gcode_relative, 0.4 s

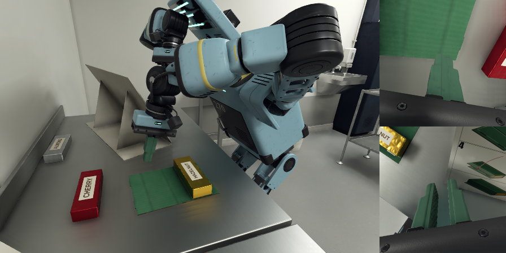R 398 73 222, 25 25 -93, 72 -70 0, 15. L 508 255 71, 27 -1 -96, 96 0 27, 0. Base. Camera 596 773 371, -35 -86 -38, -93 37 1

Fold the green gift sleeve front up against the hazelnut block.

T1 G91 G1 X-29.1 Y84.3 Z-53.9 A7.1 B-5.9 C19.0 S0.0
T2 G91 G1 X1.3 Y-0.6 Z-0.4 A0.1 B-0.1 C0.0 S0.3
